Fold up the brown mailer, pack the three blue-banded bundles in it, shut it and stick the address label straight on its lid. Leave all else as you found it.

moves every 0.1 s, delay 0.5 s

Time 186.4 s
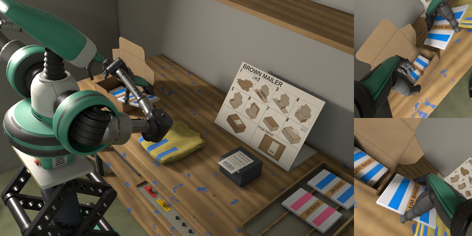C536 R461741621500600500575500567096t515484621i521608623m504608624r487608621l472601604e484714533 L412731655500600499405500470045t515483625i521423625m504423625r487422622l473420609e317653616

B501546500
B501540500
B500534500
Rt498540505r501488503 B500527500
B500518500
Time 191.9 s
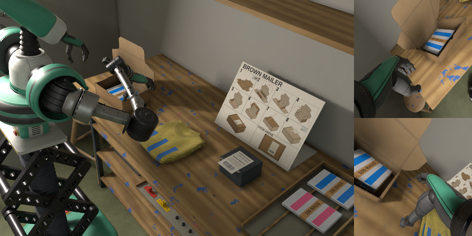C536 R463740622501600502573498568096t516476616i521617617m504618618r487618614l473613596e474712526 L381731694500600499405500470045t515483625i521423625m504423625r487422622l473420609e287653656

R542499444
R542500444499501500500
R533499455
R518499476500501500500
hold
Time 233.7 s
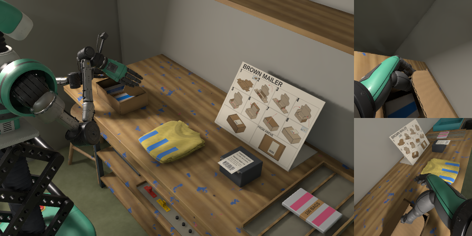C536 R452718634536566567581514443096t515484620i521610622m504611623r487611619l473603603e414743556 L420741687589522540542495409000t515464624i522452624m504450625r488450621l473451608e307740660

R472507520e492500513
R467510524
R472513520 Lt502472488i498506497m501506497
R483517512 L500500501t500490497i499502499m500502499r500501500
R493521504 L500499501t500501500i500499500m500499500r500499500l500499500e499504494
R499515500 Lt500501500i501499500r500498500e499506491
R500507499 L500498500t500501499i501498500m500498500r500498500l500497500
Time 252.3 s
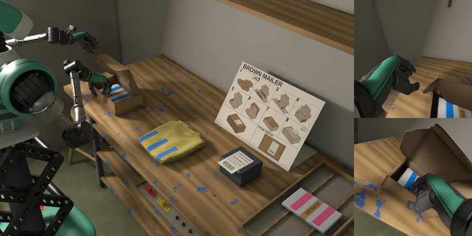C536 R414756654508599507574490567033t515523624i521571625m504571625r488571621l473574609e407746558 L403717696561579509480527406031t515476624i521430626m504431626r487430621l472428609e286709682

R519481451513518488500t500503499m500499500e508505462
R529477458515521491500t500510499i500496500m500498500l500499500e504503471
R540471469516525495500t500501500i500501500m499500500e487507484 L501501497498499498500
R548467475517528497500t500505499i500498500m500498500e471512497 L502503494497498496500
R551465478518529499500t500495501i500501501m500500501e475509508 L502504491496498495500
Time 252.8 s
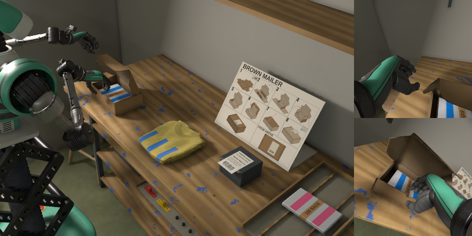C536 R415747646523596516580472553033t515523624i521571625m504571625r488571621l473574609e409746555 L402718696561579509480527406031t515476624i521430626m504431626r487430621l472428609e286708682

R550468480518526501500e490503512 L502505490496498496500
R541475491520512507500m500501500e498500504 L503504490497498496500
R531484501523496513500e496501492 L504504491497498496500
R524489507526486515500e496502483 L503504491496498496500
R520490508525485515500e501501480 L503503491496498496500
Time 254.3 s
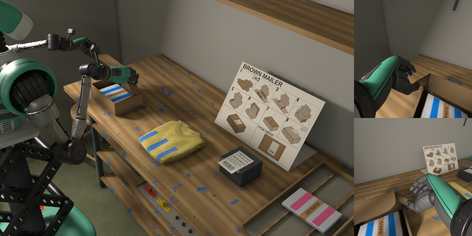C536 R451721630519573566598479494030t515524625i521570626m504570625r488570621l473572609e403751538 L405721689570571506489519403031t515476624i521430626m504431626r487430621l472428609e289714680

R504516516501502501500e502498505 L514513500t500495500i500507500m500506500r500504500l500505500
R503515513t500503500i500495499m500497500r500498500l500497500 L505506499500500500500t500495500i500507500l500505500
R502508509t500506500i500493499m500495500r500496500l500495500 Lt500495500i500507500m500506500r500504500l500505500
R500503504m500495500l500495500 Lt500496500i500507500m500506500r500504500l500505500
Rt500505500i500495500m500495500r500496500l500495500 Lt500496500i500508499m500506500r500504500l500505500
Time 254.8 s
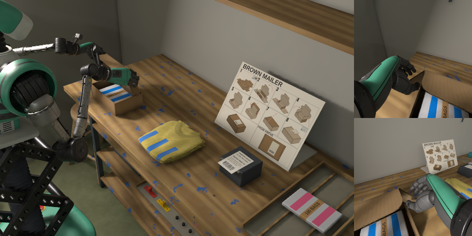C536 R452727636521572565598481489030t515524625i521570626m504570625r488570621l473572609e404750540 L413728690568573503484519403030t515476624i521430626m504431626r487430621l472428609e294717680

Rt500504500i500496500m500495500r500496500l500495500 Lt500496500i500508499m500506499r500504500l500505500
Rt500505500i500496500m500495500r500496500l500495500 Lt500495500i500507500m500506500r500504500l500505500
Rt500505500i500496500m500495500r500496500l500495500 Lt500495500i500501500m500505500r500504500l500505500
Rt500505500i500496500m500495500r500496500l500495500 Lt500495500m500505500r500504500l500505500
Rt499505500i500496500m500495500r500496500l500495500 Lt500495500r500504500l500505500
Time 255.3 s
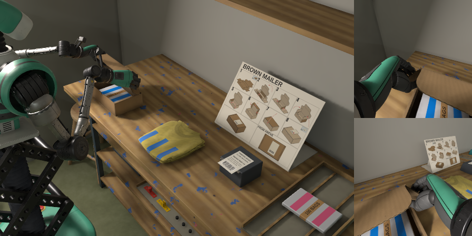C536 R453731641522572566598482487019t515530625i521563625m504565625r488567621l472567609e404750542 L416731689568573503483519403013t515469624i521441626m504440626r487437621l472436609e297719679

Rt499505500i500501500m500499500r500496500l500495500 Lt500494498i499507498m500502499r500507500l500507500
R500500500t500505500i500501500r500496500l500495500 Lt502482492i499514495m500505497r500510500l500506500
Rt500503499i500497499m500498499r500494500l500496500 Lt504471485i498520492m501509495
Rt502513494i499491497m500494497r500493500 Lt504468483i498521490m501510494
Rt503525487i499485494m500491496r500494499 Lt504468483r501505498
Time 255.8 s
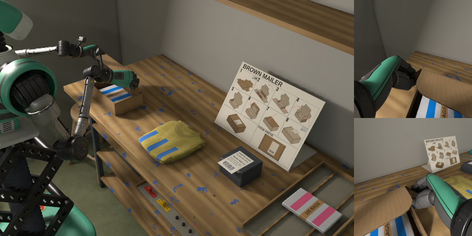C536 R453731641522572566598482487006t516537625i521558625m504557626r488560621l472559609e404750542 L415731689568573503483519403001t515463625i521445626m504448626r487443621l472444609e297719679

Rt504532482i499482492m501490495 Lr502506497
Rt504531483i499483493m501491496r501495498 L500499499m501509495
Rt504530484 Lr501505498
hold
R500499500
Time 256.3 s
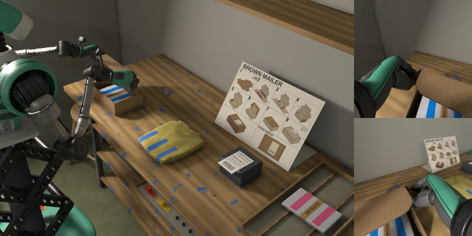C536 R453732641522572566598482487000t515542624i521556625m504555625r487554622l472553609e404750542 L416731690568573503483519403000t516461624i522448626m504449625r487451622l472451609e297719679

hold
R499500500501501501500 L500499499499499499500
R497501499509509504500e499501498 L499500498497494495500
R494502499517516506500e497501498 L499501496494488491500
R495502499514514505500e497501499 L499502494491484489500
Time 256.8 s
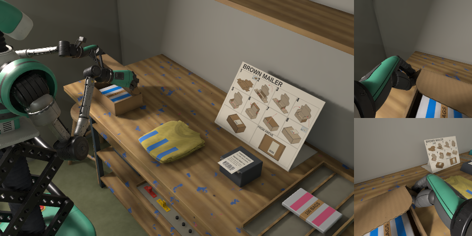C536 R453732641522572566598482487000t515542623i520555625m504554625r488553622l472553609e404750542 L416731689568573503483519403000t516461624i521448626m505449625r487452622l472451609e297719679

R497501500508508503500e498501501 L499501494490483488500
R496501501509510503500e500500503 L500501493491481486500
R494502502514516504500e493501508 L501502492491479484500m500508496
R492502503517519506500e484503515 L501502491490479484500
R491503504517518507500t503530483m500493497e478504517 L501502491489482484500
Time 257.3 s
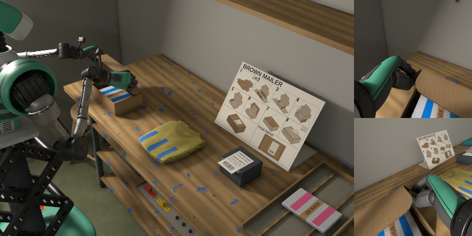C536 R452732641528564572595489472000t516542624i520555625m504554625r488552621l472553609e404750542 L416731689573568507495515401000t516461624i521448626m505449625r487452622l472451609e297721678

R492503504514512504500 L501502492494488486500
R492503503511506498500 L501502492500494487500
R491507499510501493500 L498505491504499488500
R489510496511499490500 L495508489507501486500
R488513495513498489500t503530485i500483492 L493511489508502485500e477509488
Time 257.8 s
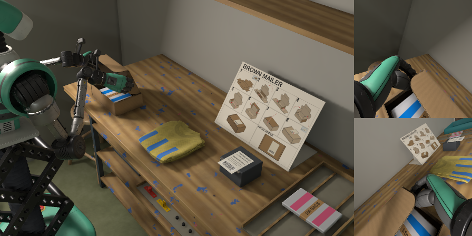C536 R450732642542551575586504450000t515542624i520555625m504554624r488552621l472553609e401751545 L416732686582552524530496405000t516462624i521448626m505449625r487452621l472451609e305731670

R488514495513498488500 L493513489509502484500e476513482
R490515494512498488500 L493513491509503484500e477514478
R491515494511498489500 L493513492508503486500t503467483r502506497e480513479
R494511497508498494500 L496508494505503491500e487508486
R496506499504498498500 L499503496e494503495
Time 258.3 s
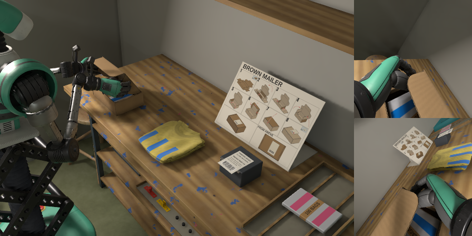C536 R447735641553533578582507442000t515542623i520555625m504555625r488553621l472553609e395753542 L414735684588533534538493408000t516461624i521448626m505448625r487452622l472451609e304737664

R498501501 Le498499500
hold
hold
Rt501516494i499492497m500496499r500497499
Rt500501500i500499500m500499500r500499500
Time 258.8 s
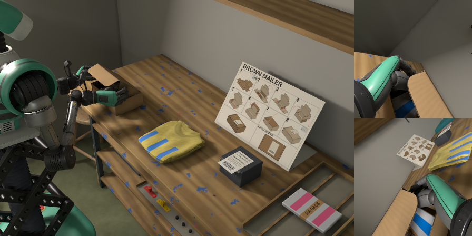C536 R444740638556511582582502443000t515541624i522555625m504555625r488553622l472553609e394753532 L411740681593512536536498407000t515461624i521448626m505448625r488451622l472451609e295743655

Rt500499500i500501500m500501500r500501500l500501500
R499501501t500499500i500501500m500502500r500502500l500502500
R499501501t500499499i500502499m500503499r500503500l500503500
Rt500498500i500502500m500503500r500503500l500504500
Rt500490500i500509500m500509500r500509500l500509500 Li498520491m500508497r501506497
Ri499510500m500510501r500509500l500508500
Rt499492500r500509499l500508500
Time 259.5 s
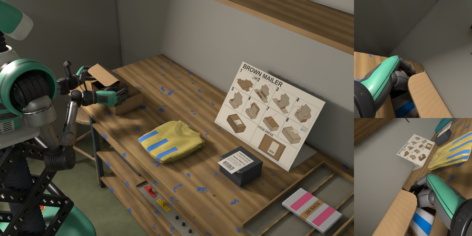C536 R444740638556511582583502444002t516539624i522556626m504556625r488554622l472553609e394753531 L411740681593511536536498407000t515461624i521448626m505448625r488451622l472451609e294743655

Ri499501500m500501500l500506500 L500499499
Rr500501500 Li498518491r501505497
R498500499
R497501497i500499500
R494501494r500499500 Lt504467483r500504498
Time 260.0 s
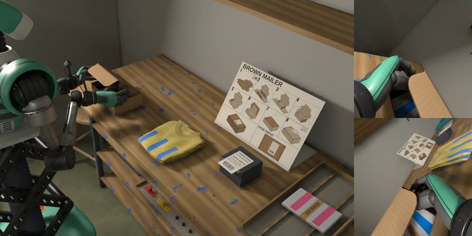C536 R444740638555510583583503445018t516532624i522565625m504565625r488563622l472562609e394753531 L411740681593511535536498407000t515462624i522449626m505449625r488451621l472451609e295743655

R489501488
R481500479500499500500
R489501470502492499500e509490455
R511501463504480497500e528474428
R532496467503471497500t500493500i500506500m500506500r500506500l500507500e536461421 L499499499500500499500
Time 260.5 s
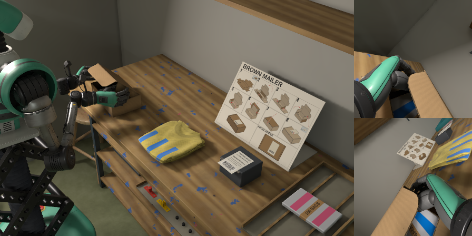C536 R443741638555511583583503445023t515528624i521566625m504567625r488567622l472568609e394753531 L411740680593511534535498406000t515462624i519449625m505449625r488451621l472451609e294743655

R540486477497469498500t500492499i500512500m500511500r500512500l500512500e534456436
R539472492491472499500t500496498i500516500m500516500r500516500l500515500e547453460 Li500514493m500504498r501503499
R532461512486475499500t500491499i500515500m500514500r500514500l501512500e571444484 Lt505464482i500515493
R529456523483479500500t500493500i500509500r500509500e581436503
R523460526479481499500 Lt504465483i498513494
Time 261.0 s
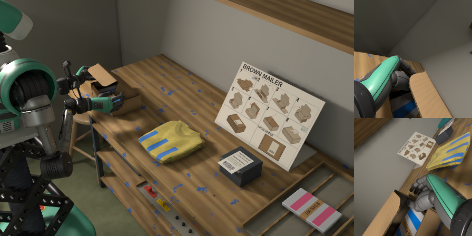C536 R439741627544508589590502456028t515523625i521566625m504566625r488566622l472568609e397749513 L411740680593511534534498406000t515463624i519450625m505450625r487450621l472451609e294743655

R515466525477482498500l500503500
R500475525474484495500
R482487526472485492500 Li494510495
R467496528470485490500
R462500529469485489500
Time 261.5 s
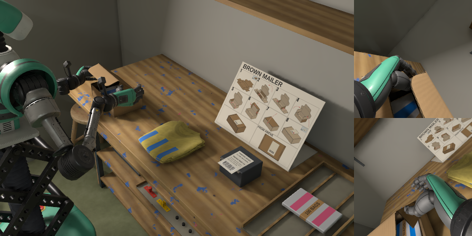C536 R454728627500523597600499500062t515508624i521585625m503585625r488585622l473586609e425724497 L411740680593511535535498406000t515463624i522451625m504450625r488451621l472451609e294743655

R462500529468486489500 Lt505465482i497514493m500507497
R462500529469486489500
R462500529469485489500 Li499516493
R462501529469485489500 Li501517493m501506497
R462502528469486489500
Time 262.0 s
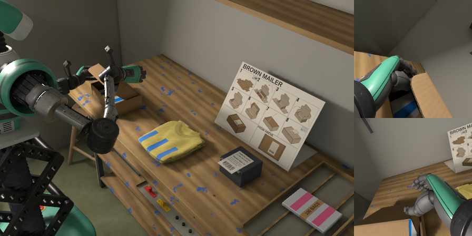C536 R452720638481563575596496527064t515507624i521586625m504586625r488587622l472589609e443710513 L411740680593511535535498406000t515462624i523450625m504449625r488450621l472451609e294743655

R462502528470486489500e483471575
R471501521477490491500 Li499515493
R485500511488495495500
hold
hold
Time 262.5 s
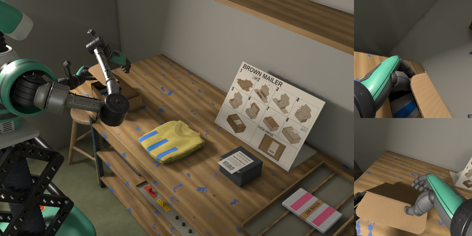C536 R433722651483595526586501551064t515507624i521586625m504586625r488587622l472589609e447707550 L411739680593511535535498406000t514462624i518450625m503449625r488450621l472451609e294743655

hold
R499509495499503504500t500504500i500497500m500497500r500497500l500498500
R498518490497505507500t500506500i500495500m500495500r500495500l500497500
R499520490497505506500i500495500r500495500l500497500
R500514495t500505500i500498500m500499500l500496500 Lt504473488i500512495m500505498r500503499
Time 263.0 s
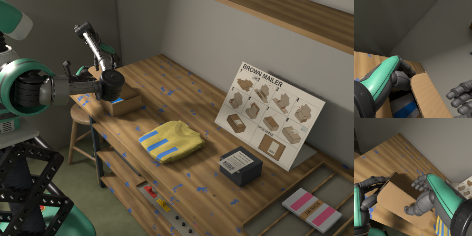C536 R423723658493599493579510561064t515507624i521586625m504586625r488587622l472589609e441698573 L411740680593511535535498406000t515462624i520450625m504449625r488450621l472451609e294743655

R500508499t500507500i500497500m500498500r500495500l500493500 Lt501491497i500504498m500502499r500501500
Lt500501500i500499500m500499500r500499500l500499500
Lt501501500l500498500
Lt501501500i500498500m500498500r500498500l500497500
Lt501501500i499498500m500497500r500497500l500497500
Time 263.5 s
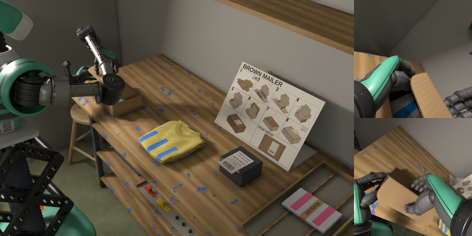C536 R422728655486599491581517557055t515512624i521582625m504582625r488582622l473586609e441702571 L411740680593511535535498406000t515462624i520450625m504449625r488450621l472451609e294743655

Lt501504500i499492500m500493500r500493500l500493500
Rt500501500m500500501 Lt502510499i500486500m500488500r501491500l500485500
Rt500499500i500501500 Lt502517499i501483500m500486500r500487500l500485500
Rt500499500 Lt501519499i501486500m500487500r500490500l500488500
Rt501499500 Lt501516499i501492500r500489500l500490500
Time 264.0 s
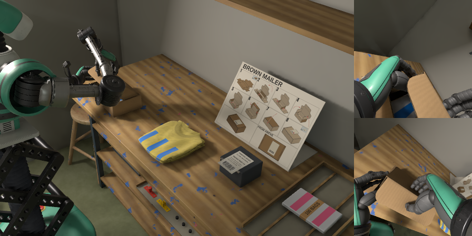C536 R422729655486599491581516556049t515517624i521580625m504581625r488577622l473579609e441702570 L411740680593510534535498406002t514465625i520448625m504448625r487448621l472449609e294743655

Rt501499500i500501500 Ll500493500
hold
Rt501499500i500501500 L501500497t500501500
L501501495t500499500e501506491
Rt502500500 L497502493t499497501e498507487
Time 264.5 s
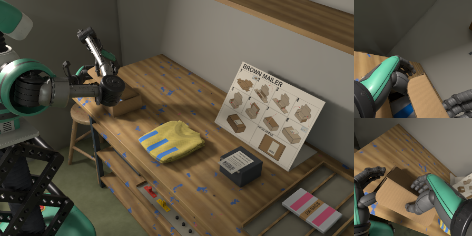C536 R422729655486599491581517556051t514515624i521580625m503582625r488577622l473579609e441702570 L411740681594510534534498406034t515480624i520431625m504432625r488434621l472432609e294742656

Rt502503500i500499500 L492502491t500496501e493507485
Rt502505500i500498500 L483501488t500495501e484507481
Rm500499500 L476502487t500496501e476504480
Rt501503500 L470503494499502501500t500496500e465498484
Rt501501500i500501500 L469503504498507502500t500496500e456489491
